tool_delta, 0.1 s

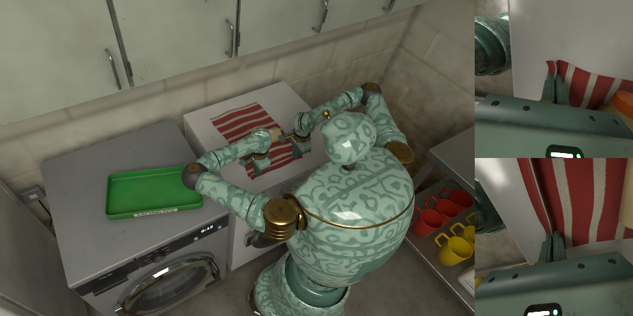R 307 1091 878, 0 100 -1, -46 0 89, 3. L 133 1091 780, 2 100 -2, -46 3 89, 2. Base. Camera 1105, 4 79 62, 100 -5 0

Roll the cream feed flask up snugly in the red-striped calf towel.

R499502502500500500502 L500502502500500500498 B500500500
